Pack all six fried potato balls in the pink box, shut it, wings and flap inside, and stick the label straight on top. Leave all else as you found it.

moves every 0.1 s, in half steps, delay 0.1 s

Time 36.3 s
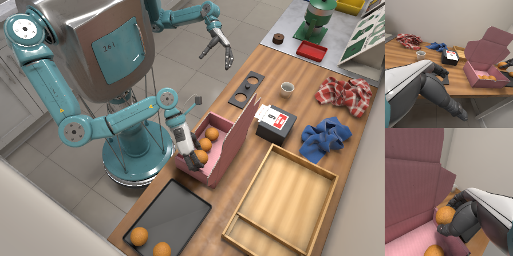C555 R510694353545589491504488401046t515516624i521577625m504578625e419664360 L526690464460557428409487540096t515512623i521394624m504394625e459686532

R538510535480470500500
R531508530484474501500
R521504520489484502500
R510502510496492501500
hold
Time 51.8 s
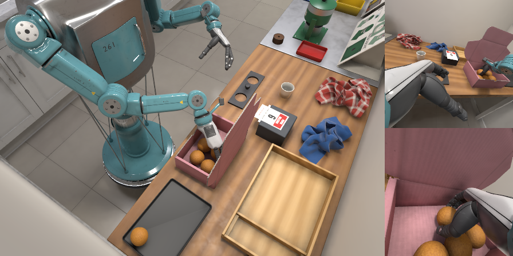C555 R528719371523597492524487404055t515512624i521582625m504582625e437670393 L526690464460557428409487540096t515512623i521394624m504394625e459686532

hold
hold
R496470499501500492500e485506479
R490428500505500483500e471510448
R484402501506500477500e466502427
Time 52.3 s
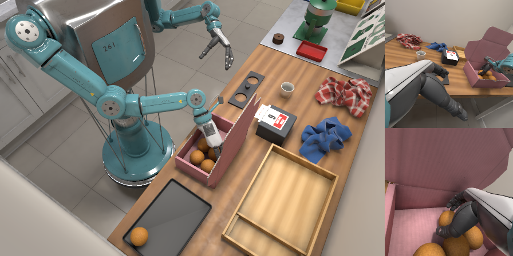C555 R526709371532595494522487403056t515511624i521582625m504583625e434671388 L526690464460557428409487540096t515512623i521394624m504394625e459686532

R484398501507500475500e471498436
R470420485506508477500e465506455
R452452463504520478500e455518468
R435484446501530482500e448524474
R428502436500532486500
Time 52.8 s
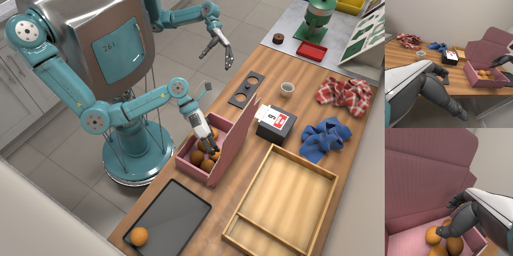C555 R517695364548588492508486401056t515511624i521582625m504583625e423674376 L526690464460557428409487540096t515512623i521394624m504394625e459686532

R427510432500534486500
R427512432500536488500
R428512434500536488500
R428512434500534488500
R428514434500534488500
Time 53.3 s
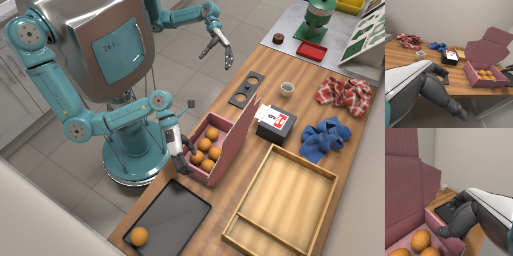C555 R498697346553581476475488404056t515511624i521582625m504583625e408680374 L526690464460557428409487540096t515512623i521394624m504394625e459686532

R427514432500534488500
R427512432498536487500
R427512432498536487500e459506493
R428512434500534488500e461504491
R429512432500534488500e463502493
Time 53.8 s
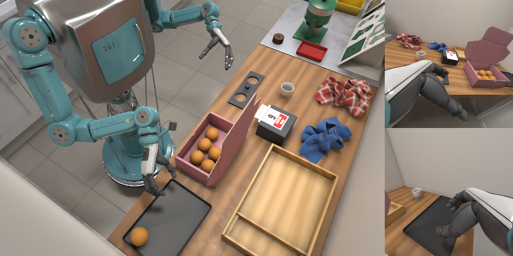C555 R476700326552575458443493418056t515511624i521582625m504583625e396682372 L526690464460557428409487540096t515512623i521394624m504394625e459686532

R429514432498534487500e467502494
R429514430498534487500e467500494
R429518428496532487500e467500494
R434524427493528484500e467498494
R449524442492520488500
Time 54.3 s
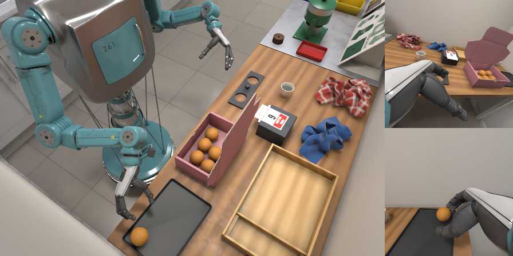C555 R460704309547567443424499436056t515511624i521582625m504583625e387682371 L526690464460557428409487540096t515512623i521394624m504394625e459686532

R470514464495510493500
R487506483496504497500
hold
R500502500
hold
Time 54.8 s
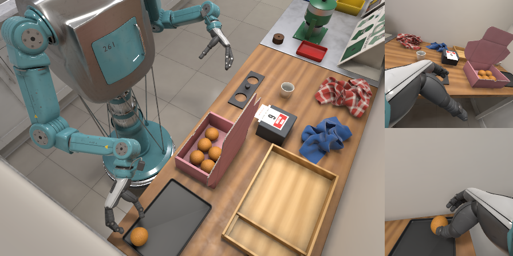C555 R455706303547564439420500439056t515511624i521582625m504583625e385682370 L526690464460557428409487540096t515512623i521394624m504394625e459686532

R500500500
hold
hold
R500498500
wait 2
R510528488i500501500
R521554473502500500500t500496500i500504500m500504500
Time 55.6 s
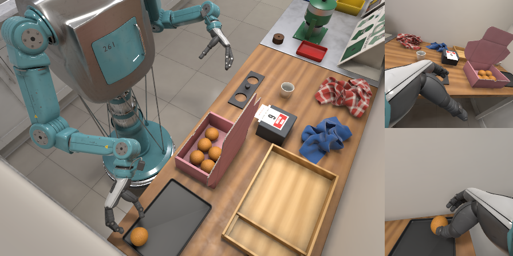C555 R455707303547564439420500439056t515511624i521582625m504583625e386682371 L526690464460557428409487540096t515512623i521394624m504394625e459686532

R524558470
R519544475
R511528486
R508514491t500499500
hold
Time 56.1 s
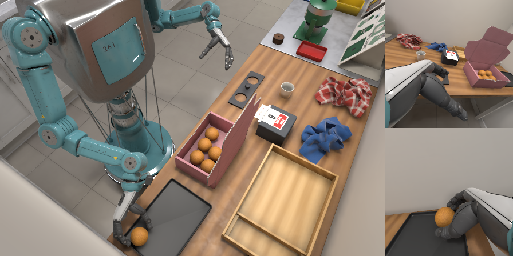C555 R460718297546565439420500439064t515507624i521586625m504586625e393682371 L526690464460557428409487540096t515512623i521394624m504394625e459686532

Rm500501500
hold
Rm500502500
Rt500503500i500497500m500498500
Rt500509500i500491500m500492500
Rt500512500i500487500m500488500
Rt500512500i500489500m500488500
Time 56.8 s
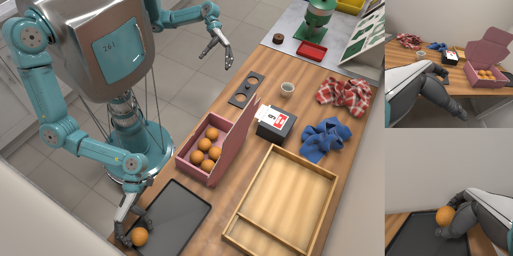C555 R460719297546565439420500439054t515512624i521581625m504581625e393682371 L526690464460557428409487540096t515512623i521394624m504394625e459686532

R500500500t500502500i500499500m499500500
Rt500504500i500498500m500500499
R502494502t500505499
R511462518506500501500m500498500e499496494
R522426538510498502500e503494492
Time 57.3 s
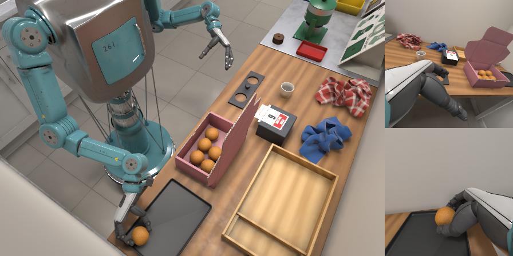C555 R460718297546565440420500440047t515515624i521577626m504578625e393682370 L526690464460557428409487540096t515512623i521394624m504394625e459686532

R532418559516496501500e516496499
R540430574520494502500e531500508
R548444584522494502500e545500512
R552454586524494502500e552498515
R551460588524492502500e558496518
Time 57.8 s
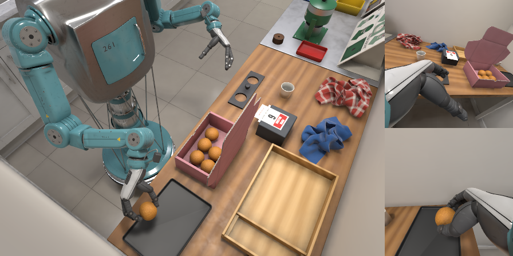C555 R470700315548574453423510437046t515516624i521577626m504578625e401681372 L526690464460557428409487540096t515512623i521394624m504394625e459686532

R553464589522490504500e559494523
R555468589520488504500e561492525
R557474589520486504500i500497500e558490529
R558480586514480502500e550490527
R559486578506474501500e539492523
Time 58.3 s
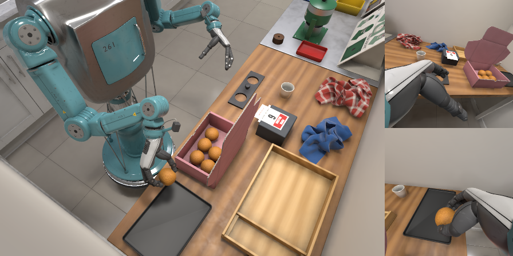C555 R485692340549583473430520432046t515516624i521577626m504577625e416679379 L526690464460557428409487540096t515512623i521394624m504394625e459686532

R551496558496470501500i500497499
R542504536488468500500
R535510518482468497500m500498500
R534512514480468496500
R537512523482466499500
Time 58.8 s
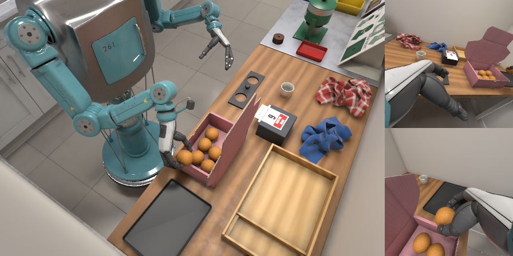C555 R498693352556580480453511412046t515516624i521576625m504577626e416679380 L526690464460557428409487540096t515512623i521394624m504394625e459686532

R545510534486464500500
R554508550490462500500e508496499
R562504564492462501500e520490504
R565502568494462501500e527488509
R565502567494462501500e528488511
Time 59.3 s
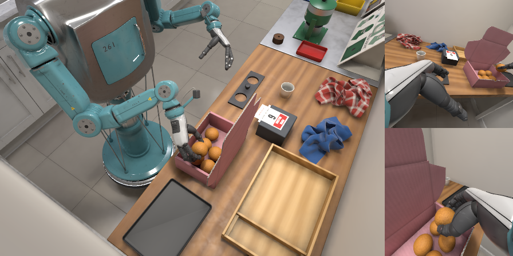C555 R512694364560579490482502402045t515516624i521576625m504577626e420678381 L526690464460557428409487540096t515512623i521394624m504394625e459686532

R560506560492464501500e525490509
R556506553490464500500e522488504
R554506548490462500500
R553504546490464500500
R538504535492474499500
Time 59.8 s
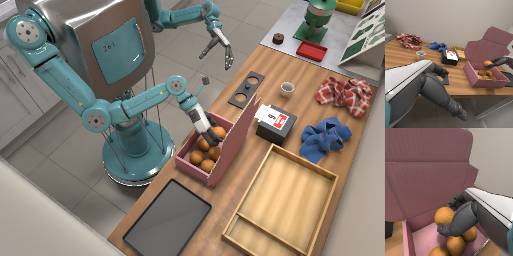C555 R529696380560580505519492402045t515516624i521576625m504577626e426675382 L526690464460557428409487540096t515512623i521394624m504394625e459686532

R523502520496486499500
R509500508500494500500
hold
hold
R506532501497500508500e512492500
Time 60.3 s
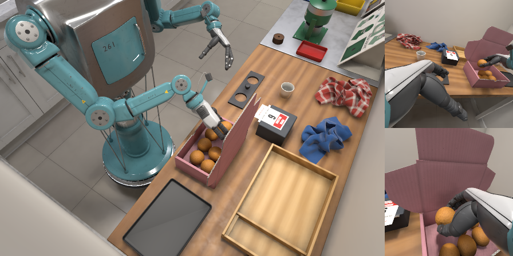C555 R532696383559580508525491404045t515516624i521576625m504577626e427674383 L526690464460557428409487540096t515512623i521394624m504394625e459686532

R513566504495500517500e528478501
R517578505494500523500e540468503
R516572503494498521500e543466508
R512560500495498517500e537470511
R508544499496500513500e532474514
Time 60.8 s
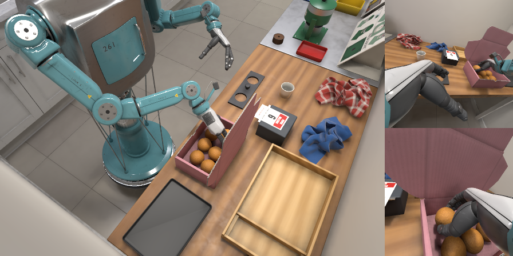C555 R535713384546589504527490404045t515516624i521576625m504577626e437667385 L526690464460557428409487540096t515512623i521394624m504394625e459686532

R506528501497500508500e523480510
R504514501499500504500e513488504
R500506500
R500504498500500502500
hold
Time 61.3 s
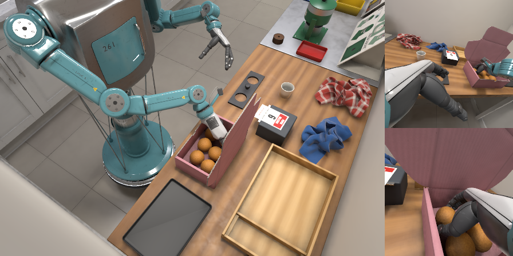C555 R536719384541591503528490404045t515516624i521576625m504577626e440664386 L526690464460557428409487540096t515512623i521394624m504394625e459686532

R500502500t500504500
hold
Rt500501500i500500501m500501499
Rt500496500i500505500m500505499
Rt500493500i500507500m500507500
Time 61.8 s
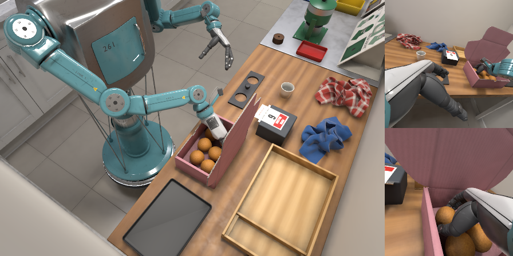C555 R536719384541591502528490405047t515516624i521577626m504578625e440664386 L526690464460557428409487540096t515512623i521394624m504394625e459686532

Rt500494500i500507499
Rt500495500i500504500
Rt500498500
hold
R500492500500500498500
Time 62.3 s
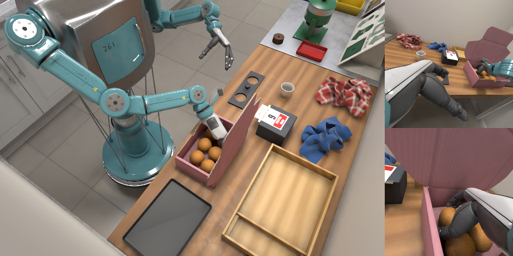C555 R536719384541591502528490405061t515509624i521585625m504584625e440664386 L526690464460557428409487540096t515512623i521394624m504394625e459686532

R492456499504500489500e485496459
R484424497505500481500
R486440498504500487500 Le507482538
R494478501503500494500 L500500500e517464574
Le523450585
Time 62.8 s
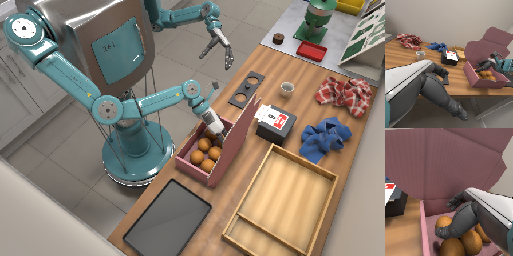C555 R534707383550587505527490404061t515509624i521585625m504584625e435664377 L526690464460557428409487540096t515512623i521394624m504394625e461682539

R502500500 Le528444580
Le531438575
R500500500 Le536434569
Le542430562
Le545426555
